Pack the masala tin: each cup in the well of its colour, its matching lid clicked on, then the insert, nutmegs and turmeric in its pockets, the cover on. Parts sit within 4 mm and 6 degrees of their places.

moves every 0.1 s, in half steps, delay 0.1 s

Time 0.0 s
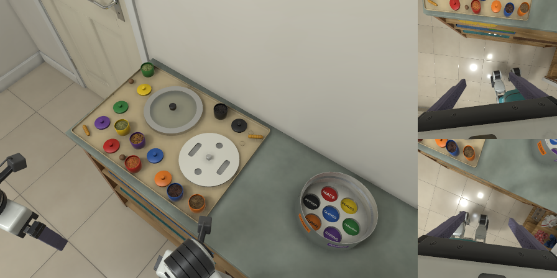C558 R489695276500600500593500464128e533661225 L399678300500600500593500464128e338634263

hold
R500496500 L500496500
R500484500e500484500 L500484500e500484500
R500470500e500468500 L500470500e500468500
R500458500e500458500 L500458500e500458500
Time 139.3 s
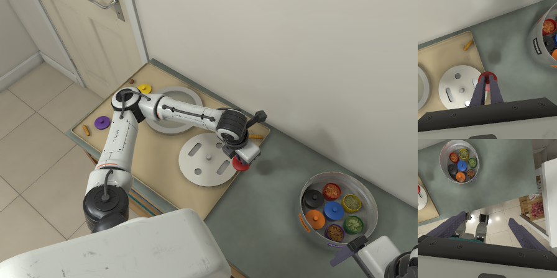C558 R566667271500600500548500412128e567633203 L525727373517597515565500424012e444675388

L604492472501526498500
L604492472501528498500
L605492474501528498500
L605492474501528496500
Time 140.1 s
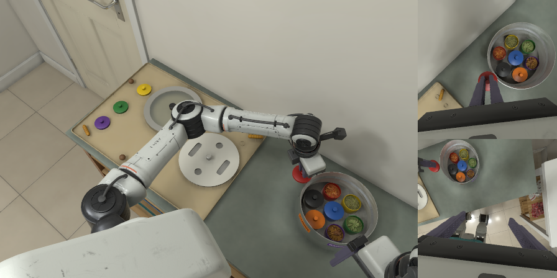C558 R566667271500600500548500412128e567633203 L571723360522597506526500403012e485673373

L586500480501532498500
L579500482501520496500
L567504484
L548506490
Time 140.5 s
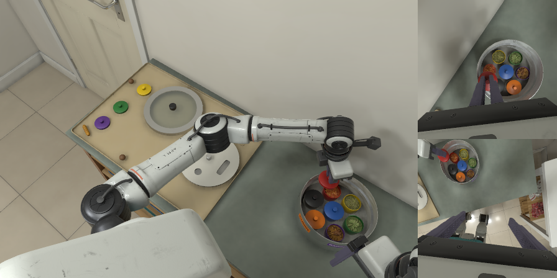C558 R566667271500600500548500412128e567633203 L588723356523597503511500401012e499670360

L529510496501500498500
L515508501
L506504502
hold
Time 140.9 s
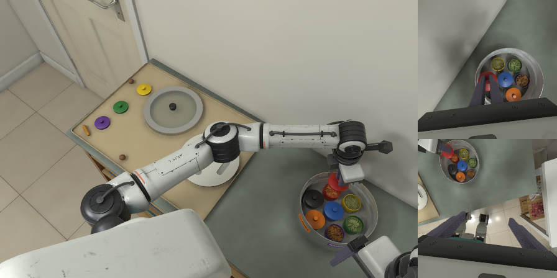C558 R566667271500600500548500412128e567633203 L592725355524597503511500401012e502670356

hold
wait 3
L500518500
L500540500
L500554500
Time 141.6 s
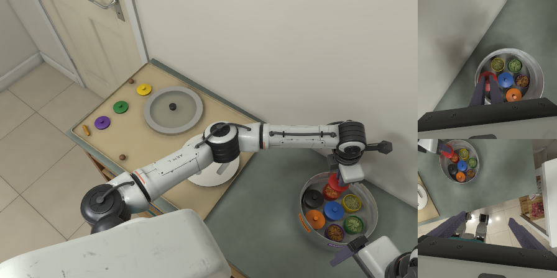C558 R566667271500600500548500412128e567633203 L592728355523597503511500401012e502673356

L502556501
L500548500
L500536500
L500526500
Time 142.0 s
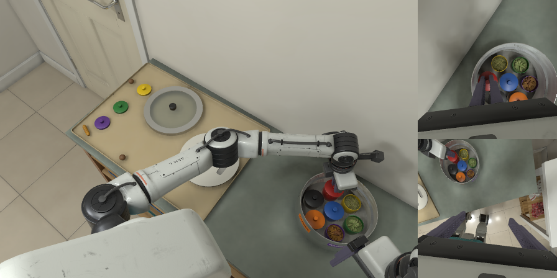C558 R566667271500600500548500412128e567633203 L592739355523597503511500401012e501678356

L500520500
L500512500
hold
hold
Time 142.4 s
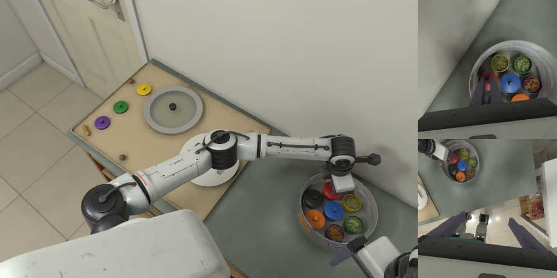C558 R566667270500600500548500412128e567633203 L592741355524597503511500401012e501679356

hold
hold
L500506500
L500502500500500500518
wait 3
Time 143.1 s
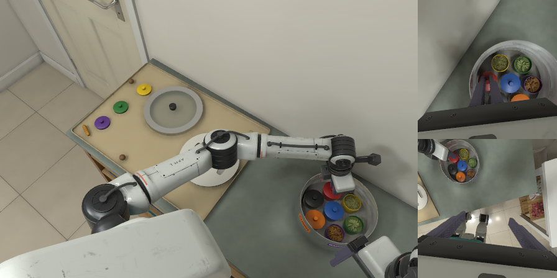C558 R566667271500600500548500412128e567633203 L592741355524597503511500401013e501679356

hold
hold
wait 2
L500480500
L495456502
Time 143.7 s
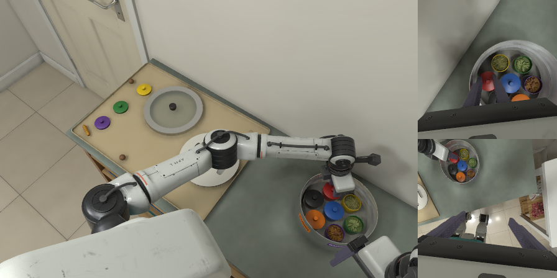C558 R566667271500600500548500412128e567633203 L592740355524597503511500401030e501678356

L482434515e489464526
L463428525500498500500
L443440541498488499500
L425462554499478497500
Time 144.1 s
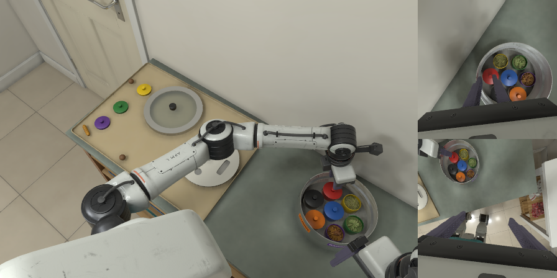C558 R566667271500600500548500412128e567633204 L587727359524597504512501401030e494672365

L414486560501476498500
L412504562500478500500
L412512562498480499500
L412512562498480499500e413506547
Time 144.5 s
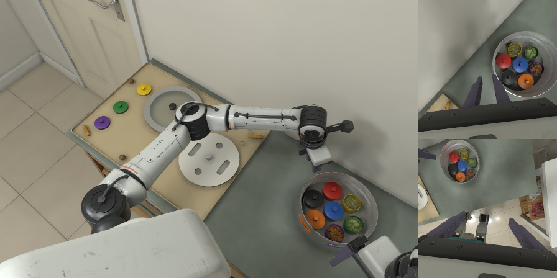C558 R566667271500600500548500412128e567633203 L568724372525596508529500404030e476675379

L412512562501480498500
L412514560501480498500
L412514560500480500500
L412512562500480500500
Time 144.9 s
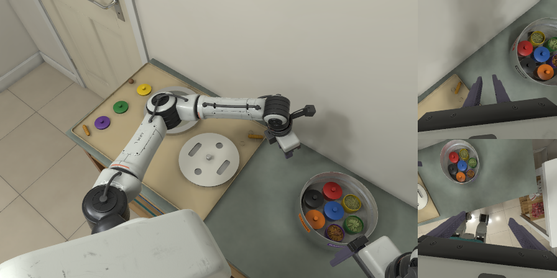C558 R566667271500600500548500412128e567633203 L546727387526596513545500411030e455676386

L412512562500480500500
L412512560500480500500
L412512560503480499500
L412512562503480499500
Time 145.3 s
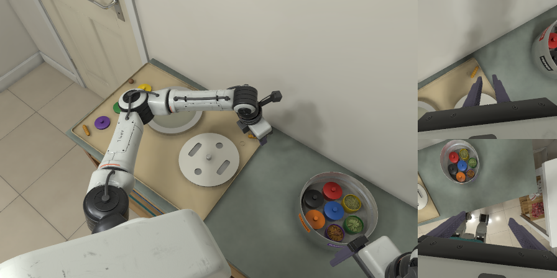C558 R566667271500600500548500412128e567633203 L529729398525595517557500418030e435676388

L412512562500480500500
L412512560500482500500
L412512560503482499500
L412512560503480499500
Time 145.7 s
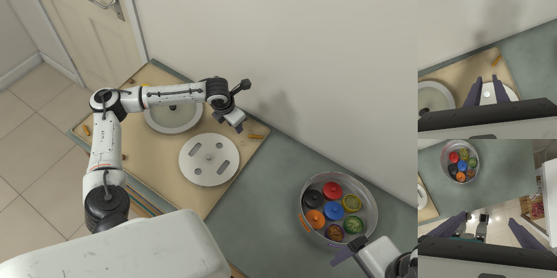C558 R566667271500600500548500412128e567633203 L507732413523595522570500428030e418672385

L412512560501480498500
L412510560501480498500
L412510562503480499500
L410512561502480501500
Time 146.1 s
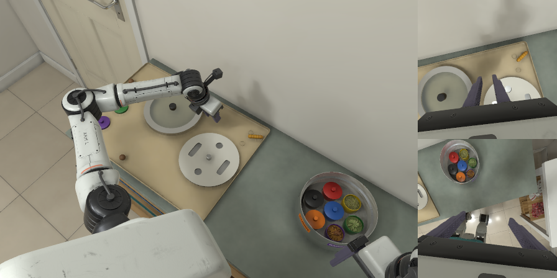C558 R566667271500600500548500412128e567633203 L487735426521594527580500440030e404667380

L410512561502480501500
L412512560503480499500
L412512560503480499500e465490479
L410512559503480499500
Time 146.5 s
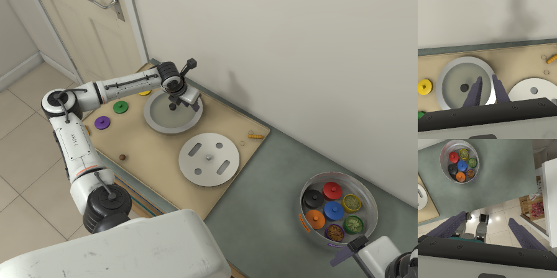C558 R566667271500600500548500412128e567633203 L470737438517594530587500451030e396663375

L412510560503480499500
L410512559502480501500
L410512561502482501500
L410512559503482499500
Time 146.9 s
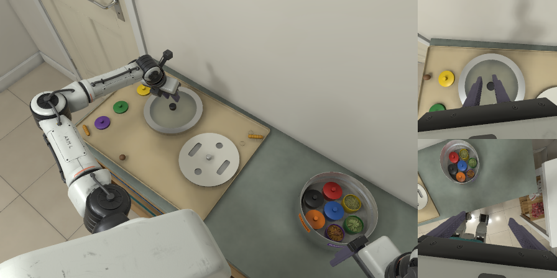C558 R566667271500600500548500412128e567633203 L450739451513593534593500464030e393661373

L413512558504480499500
L416510557504480501500
L427508550502484501500
L438508541502486501500
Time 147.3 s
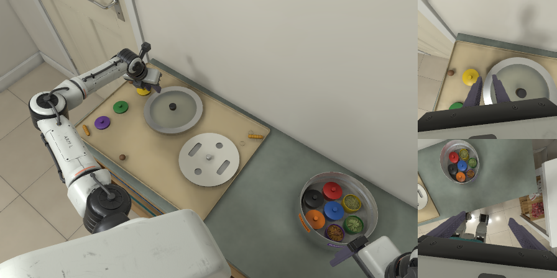C558 R566667271500600500548500412128e567633203 L429742464508593537598500479030e393662373

L457506529502490501500
L472504518502494501500
L487502508
L497500503
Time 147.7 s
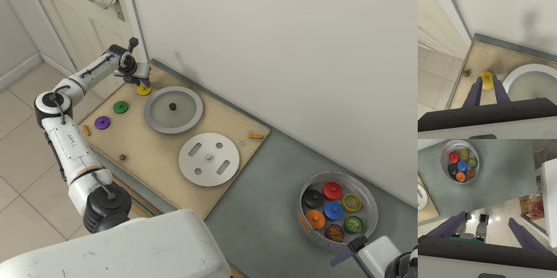C558 R566667271500600500548500412128e567633203 L422743469506592538599500484030e394662374

hold
hold
hold
L500502500
L499506502
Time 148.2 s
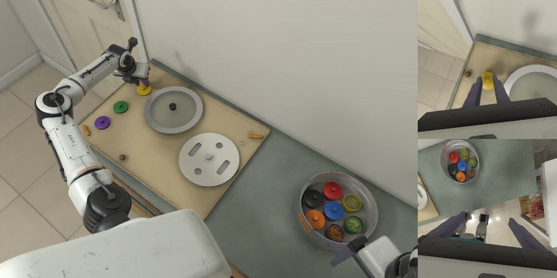C558 R566667271500600500548500412128e567633203 L422743469506592538599500484030e395662374

L499510502
L502512501
L502512501
L500512500
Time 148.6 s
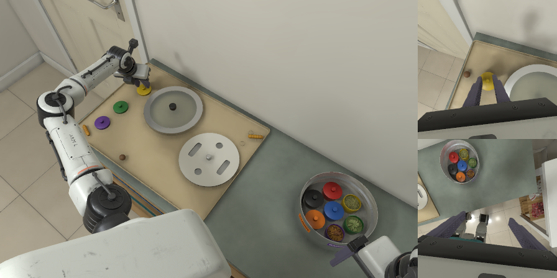C558 R566667271500600500548500412128e567633203 L422746469506592538599500484030e395663375

L500510500
L500510500
L500508500
hold
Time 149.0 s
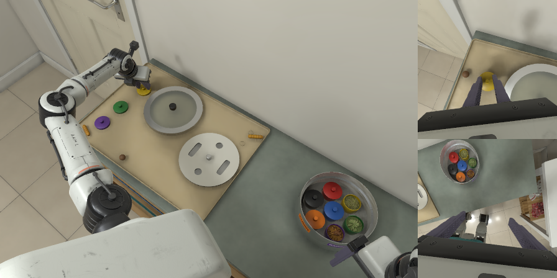C558 R566667271500600500548500412128e567633203 L422748469506592538599500484030e396663375

L500502500
L500500500500500500470
hold
hold
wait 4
